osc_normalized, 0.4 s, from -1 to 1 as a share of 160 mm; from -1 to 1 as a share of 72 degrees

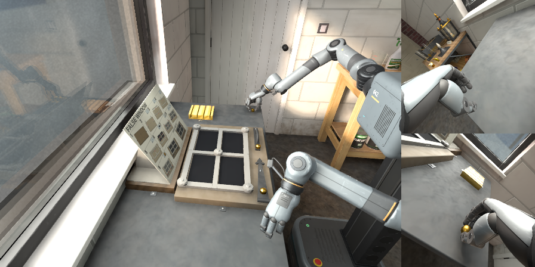R 551 -499 -11, 2 1 -100, 100 0 2, 17, tips 17 29 124, 25 62 124, 6 63 125, -13 40 60. L 548 398 56, 1 0 -100, -49 -87 0, 32, tips 16 -23 124, 26 -71 125, 6 -71 124, -13 -40 66. Base. Camera 704 861 718, 12 -81 -57, -99 -13 -1

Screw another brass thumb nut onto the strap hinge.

[-0.001, 0.301, 0.250, 0.001, -0.001, 0.016, 0.95, 0.000, 0.000, 0.000, 0.000, 0.000, 0.000, 0.000, 0.000, 0.000, -0.001, 0.006, -0.010, 0.000, 0.000, 0.000, 0.000, 0.000, 0.000, 0.34, 0.000, 0.000, 0.000, 0.000, 0.000, 0.000, 0.000, 0.000, 0.000, 0.000, 0.000, 0.000, 0.000, 0.000, 0.000]
